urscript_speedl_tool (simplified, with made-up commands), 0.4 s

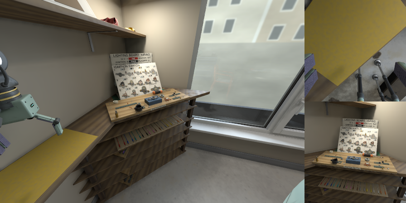R -377 264 229, 0 100 0, 87 0 48, 120. Base. Camera 394, 0 47 88, 100 0 0

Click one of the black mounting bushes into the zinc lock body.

speedl(in_tool([0.000, 0.000, 0.000, 0.00, 0.00, 0.00]), a=5)
rq_move(0)
set_base([0.016, -0.011, -0.003])
